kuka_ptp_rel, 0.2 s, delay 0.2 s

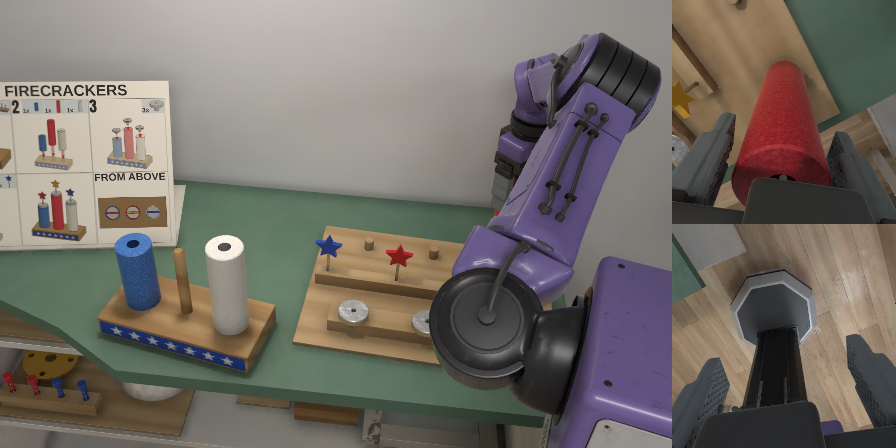R joints 128 46 85 127 87 113 -136, 326 -108 362, 0 0 -100, 0 -100 0, 94. L joints 122 -12 -20 70 47 -68 62, 616 272 171, 0 0 -100, 87 -49 0, 74. Torso joints 829. Base. Camera -399 226 894, 73 26 -64, 36 -93 3

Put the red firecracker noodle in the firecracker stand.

R: PTP_REL {A1 -0.01, A2 -0.04, A3 -0.02, A4 -0.05, A5 -0.01, A6 0.00, A7 -0.03}
L: PTP_REL {A1 -0.23, A2 0.05, A3 -0.06, A4 -0.31, A5 0.10, A6 -0.23, A7 0.62}
L: GRIP(42.9)
